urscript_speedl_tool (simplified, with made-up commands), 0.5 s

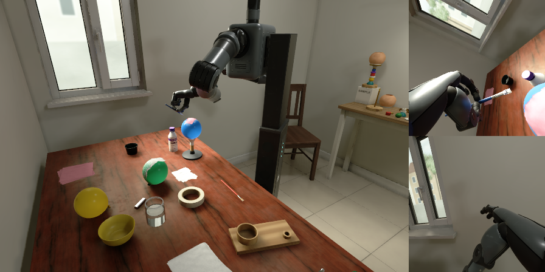R -30 246 1771, -82 56 -9, -33 -34 88, 96, tips 17 -36 107, 32 130 106, 6 131 107, -20 131 104. L -154 355 1150, -44 84 -32, 87 31 -39, 0, tips 17 -37 108, 24 -52 109, 6 -45 63, -14 -43 56. Base. Camera 648, 0 40 92, 100 1 0

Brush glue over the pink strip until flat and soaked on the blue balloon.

right: speedl(in_tool([0.000, 0.000, 0.000, 0.00, 0.00, 0.00]), a=5)
right: rq_move(0)
right: set_thumb([0.000, 0.000, 0.000])
right: set_index([0.000, 0.000, 0.000])
right: set_middle([0.000, 0.000, 0.000])
right: set_ring([0.000, 0.000, 0.000])
left: speedl(in_tool([0.017, 0.044, 0.019, 0.04, 0.02, 0.00]), a=5)
left: rq_move(254)
left: set_thumb([0.000, 0.000, 0.000])
left: set_index([0.000, 0.000, 0.000])
left: set_middle([0.000, 0.000, 0.000])
left: set_ring([0.000, 0.000, 0.000])
set_base([0.000, 0.000, 0.000])
